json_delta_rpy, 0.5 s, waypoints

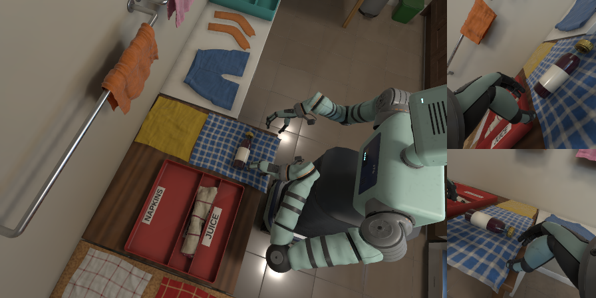R 426 -133 68, 13 52 -84, 99 -5 12, 42, tips 13 12 104, 18 67 105, 3 67 105. L 453 89 89, 34 8 -94, -94 1 -34, 41, tips 12 -13 104, 18 -67 105, 3 -66 105. Base. Camera 559 425 1024, 4 -38 -92, -95 -31 8

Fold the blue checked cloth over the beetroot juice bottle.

{"right": {"position": {"x": -12.8, "y": 34.5, "z": -13.5}, "rotation": {"roll": -21.7, "pitch": -26.2, "yaw": 0.0}, "thumb": {"thumb_x": 0.1, "thumb_y": -0.1, "thumb_z": 0.0}, "index": {"index_x": 0.0, "index_y": 0.3, "index_z": 0.0}, "middle": {"middle_x": 0.1, "middle_y": -0.6, "middle_z": 0.0}}, "left": {"position": {"x": -44.9, "y": 18.5, "z": -29.7}, "rotation": {"roll": -4.4, "pitch": -16.6, "yaw": -1.0}, "grip": 0.52, "thumb": {"thumb_x": 0.1, "thumb_y": 0.4, "thumb_z": 0.0}, "index": {"index_x": 0.0, "index_y": -0.2, "index_z": 0.0}, "middle": {"middle_x": 0.0, "middle_y": -0.2, "middle_z": 0.0}}}
